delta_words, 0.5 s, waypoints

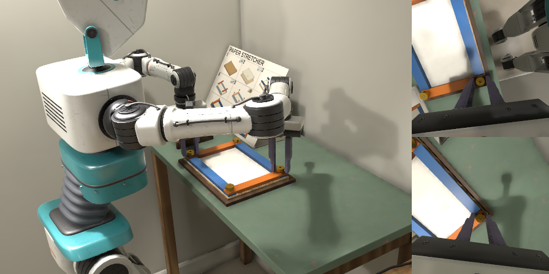R 180 721 1272, 0 100 0, 93 0 -38, 33. L -102 721 1417, 1 100 0, -94 1 -35, 33. Base. Camera 771, -3 43 90, 100 7 0

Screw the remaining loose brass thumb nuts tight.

R right 0 ccw 67 L right 0 ccw 67 B500500500
